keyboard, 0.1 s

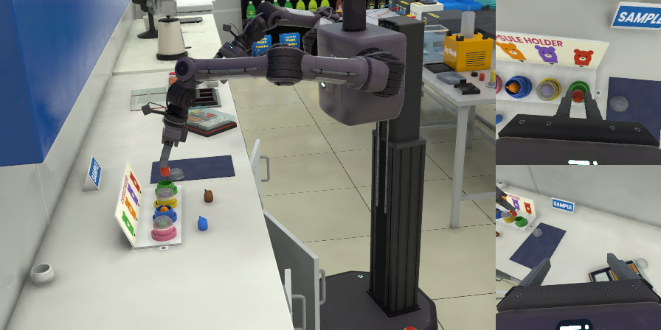R -144 556 2160, -69 66 -31, -49 -11 86, 110. L -288 691 1708, -35 94 -4, -10 0 100, 24. Base. Camera 1664, -2 39 92, 100 6 0

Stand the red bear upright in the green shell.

L> f6 w1 x6
